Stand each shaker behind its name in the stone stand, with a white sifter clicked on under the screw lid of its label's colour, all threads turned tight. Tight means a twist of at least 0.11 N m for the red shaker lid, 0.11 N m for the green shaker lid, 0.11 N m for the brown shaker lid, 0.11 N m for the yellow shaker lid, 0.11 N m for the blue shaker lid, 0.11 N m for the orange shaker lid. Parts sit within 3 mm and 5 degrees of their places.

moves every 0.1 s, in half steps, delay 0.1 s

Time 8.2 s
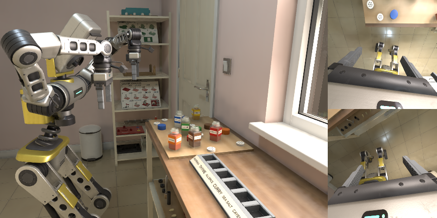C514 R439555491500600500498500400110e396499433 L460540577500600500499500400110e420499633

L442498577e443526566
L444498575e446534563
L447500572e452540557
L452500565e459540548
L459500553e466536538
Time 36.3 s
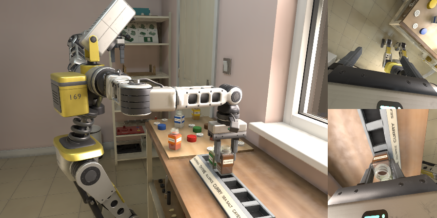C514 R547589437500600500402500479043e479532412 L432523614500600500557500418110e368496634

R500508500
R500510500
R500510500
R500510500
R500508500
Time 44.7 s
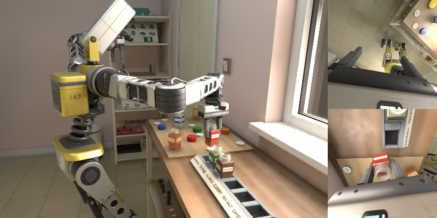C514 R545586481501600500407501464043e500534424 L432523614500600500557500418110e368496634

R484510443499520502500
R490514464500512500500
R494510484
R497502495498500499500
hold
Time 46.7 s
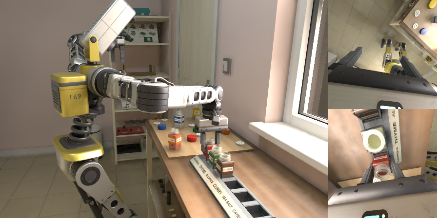C514 R541595468500600500402500479043e490532417 L432523614500600500557500418110e368496634

R500508500
R500506500
hold
hold
R500500500
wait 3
R500500500500500500514
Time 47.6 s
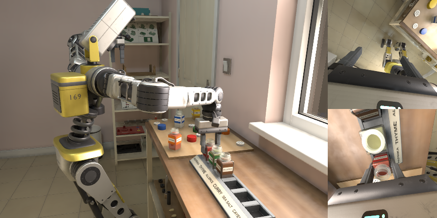C514 R541596468500600500402500479043e490532417 L432523614500600500557500418110e368496634

hold
hold
hold
R500494500
R500476500
R500454500
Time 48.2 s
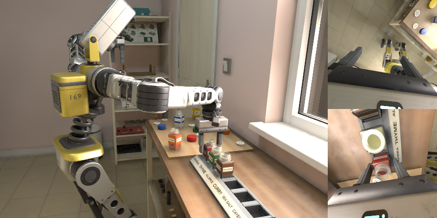C514 R541595468500600500402500479057e490532417 L432523614500600500557500418110e368496634

R500434500
R494422505500496500500
R483424516500488500500
R468442530500478500500
R453474545499472502500
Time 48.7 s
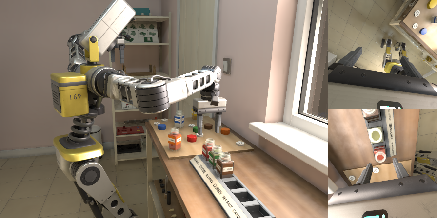C514 R538576470501600500404501473057e490531417 L432523614500600500557500418110e368496634

R444500556499468502500
R441510560500466500500
R439512559500466500500
R439514557501466502500
R442514556501468502500
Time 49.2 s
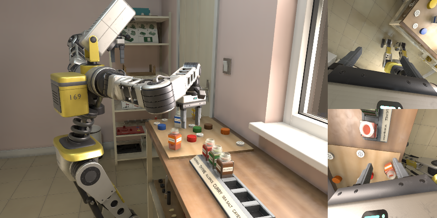C514 R522576486501600499417500444057e494532420 L432523614500600500557500418110e368496634

R444512554500470500500
R452510548500474500500
R464508535502480501500
R475504522502488501500
R489502509
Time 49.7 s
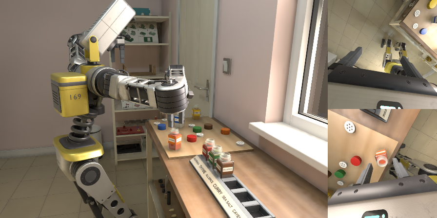C514 R509579498501600500433500426057e503534427 L432523614500600500557500418110e368496634

R497500503499498502500
hold
hold
R502524501500498500500
R503548503
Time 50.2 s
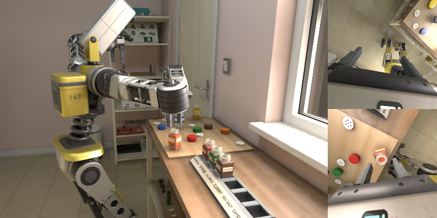C514 R509580499500600500434500425057e504534428 L432523614500600500557500418110e368496634

R501556502500498500500
R502554501
R500544500
R500532500
R500520500
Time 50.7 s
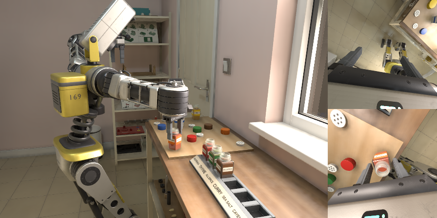C514 R509593500500600500435500424057e504536428 L432523614500600500557500418110e368496634

R500510500
R500504500
hold
hold
R500500500500500500460
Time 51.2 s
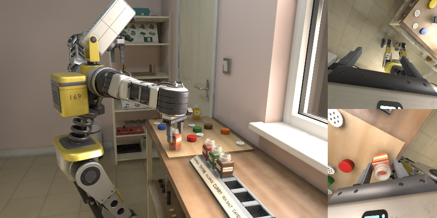C514 R509596500500600500435500424057e504537428 L432523614500600500557500418110e368496634

R500500500500500500460
R500500500500500500460
R500500500500500500490
R500500500500500500490
R500500500500500500490
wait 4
R500476500
R501450498
R505426491
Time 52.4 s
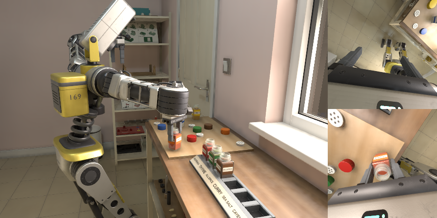C514 R509594500500600500435500424043e504536428 L432523614500600500557500418110e368496634

R508410481500502500500
R518410461500508500500
R526422439500512500500
R534444420500514500500e442492456
R541466410498514499500e433498457
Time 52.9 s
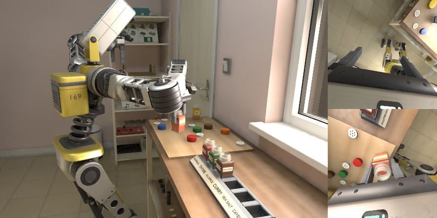C514 R513571491500600500431500427043e497532422 L432523614500600500557500418110e368496634

R543484404500514500500e430498462
R544496400498516499500e432498467
R544500400498518499500e444500477
R546500401498518499500e449492481
R546500401498518499500e460480488
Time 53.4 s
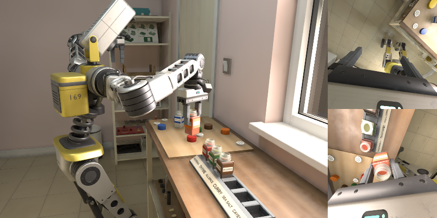C514 R524567464500600500421500438043e478532412 L432523614500600500557500418110e368496634

R544500400498520499500e467470492
R544500400498520499500
R546498401499518498500
R546500401499518498500
R546500401498518499500
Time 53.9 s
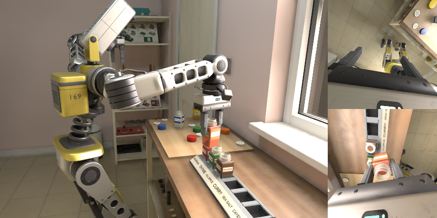C514 R536567437500600501412500453043e471527410 L432523614500600500557500418110e368496634

R546500401498518499500
R548502402498518499500
R548506402498516499500e540508514
R547512404498514499500e549514519
R544530409496514499500
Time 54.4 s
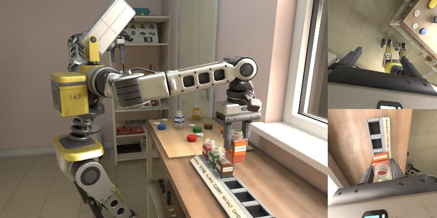C514 R548567409500600501405500469043e478526412 L432523614500600500557500418110e368496634

R538550420496514499500
R528568442498510499500
R518578466498506499500
R509568484
R504548495
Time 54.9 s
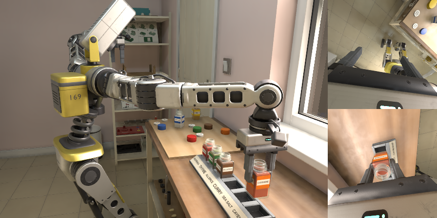C514 R557582390500600501402500479043e490530418 L432523614500600500557500418110e368496634

R502524501
hold
hold
R500498500
hold
R499502502
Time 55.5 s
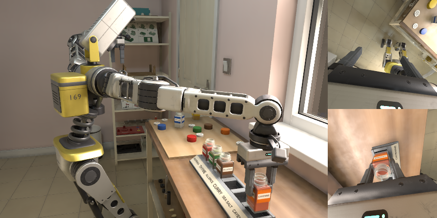C514 R557588390500600500402500479043e491531418 L432523614500600500557500418110e368496634

R501506504
R501508502
R500508500
R500508500
R500508500
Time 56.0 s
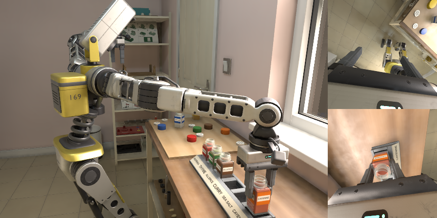C514 R557590390500600500402500479043e491531418 L432523614500600500557500418110e368496634

R500510500
R500510500
R500510500
R500508500
R500508500
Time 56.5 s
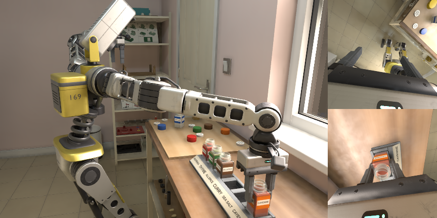C514 R557593390500600500402500479043e491531418 L432523614500600500557500418110e368496634

R500510500
R500510500
R500508500
hold
hold
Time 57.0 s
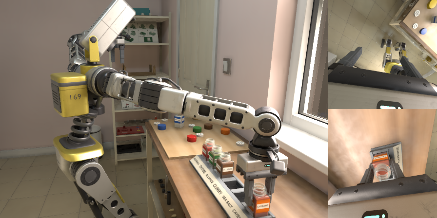C514 R557596390500600500402500479043e492532418 L432523614500600500557500418110e368496634

hold
R498502499500500500514
hold
hold
hold
R502488501
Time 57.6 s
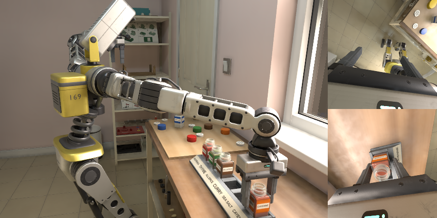C514 R557596390500600500402500479057e491531418 L432523614500600500557500418110e368496634

R500468500
R499444502
R498422506
R495424525500502500500
R487446559500506500500e464494481
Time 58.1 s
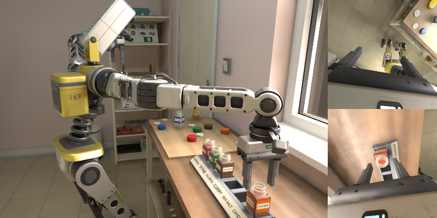C514 R557582391501600500402501480057e490530418 L432523614500600500557500418110e368496634

R483470587499508502500
R479490598499508502500
R476500601500510500500
R476504601502510501500
R478504602502510501500
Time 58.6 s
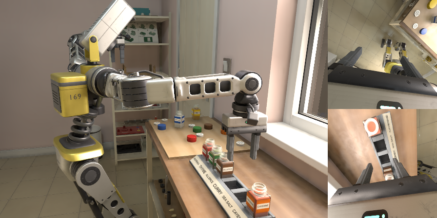C514 R552576415501600499401501488057e480527413 L432523614500600500557500418110e368496634

R477504604502512501500
R477502604502512501500
R477502604502512501500e513510504
R477504604501512502500
R478504602501512502500
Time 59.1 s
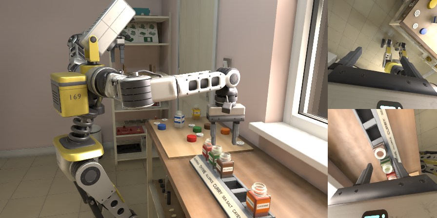C514 R546577444501600499400501499057e480527413 L432523614500600500557500418110e368496634

R479502600502512501500
R479502600502514501500
R476502601502514501500
R476502601502514501500
R479502600500514500500
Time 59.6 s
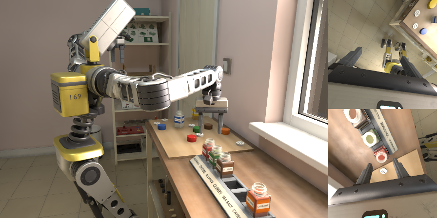C514 R540577472500600500401500511057e490530418 L432523614500600500557500418110e368496634

R479502600500514500500
R479502600502514501500
R479502600502514501500
R479502600500512500500e563518569
R479502600500512500500
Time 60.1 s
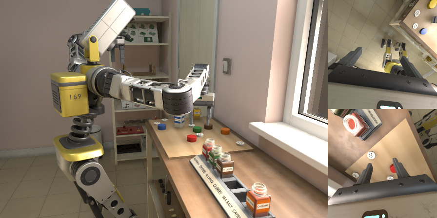C514 R534578500500600500403500524057e508536432 L432523614500600500557500418110e368496634

R479500600500514500500
R477502599502514501500
R479502600502512501500
R479502600500512500500
R476502601500510500500e528496596
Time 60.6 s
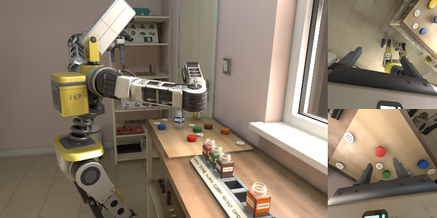C514 R528578528500600500407500536057e523541456 L432523614500600500557500418110e368496634

R478502602500510500500e521480592
R479500600500510500500
R479500600502510499500
R480502594502510499500
R481502586502508501500
